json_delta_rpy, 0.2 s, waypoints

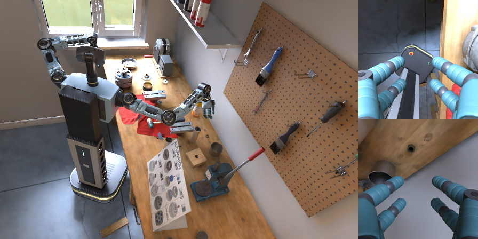R 245 -769 199, -6 -45 -89, 99 -14 0, 38, tips 19 -27 131, 19 26 131, -19 27 131, -19 -26 131. L 398 179 200, 2 2 -100, 51 -86 -1, 36, tips 19 26 131, 19 -26 131, -19 -26 131, -19 25 131. Base. Camera -919 -617 1281, 69 3 -72, 24 -95 19

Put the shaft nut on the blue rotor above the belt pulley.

{"right": {"position": {"x": -19.6, "y": -34.7, "z": -29.3}, "rotation": {"roll": 1.2, "pitch": -0.1, "yaw": -9.0}, "thumb": {"thumb_x": 0.0, "thumb_y": -0.2, "thumb_z": 0.0}, "index": {"index_x": 0.0, "index_y": 0.4, "index_z": 0.1}, "middle": {"middle_x": 0.0, "middle_y": 0.4, "middle_z": 0.1}, "ring": {"ring_x": 0.0, "ring_y": -0.4, "ring_z": 0.1}}, "left": {"position": {"x": 0.0, "y": 0.2, "z": 0.0}, "index": {"index_x": 0.0, "index_y": 0.2, "index_z": 0.0}, "middle": {"middle_x": 0.0, "middle_y": 0.2, "middle_z": 0.3}, "ring": {"ring_x": 0.0, "ring_y": -0.6, "ring_z": -0.7}}, "base": {"forward": 0.0, "left": -0.1, "turn_left": 0.0}}
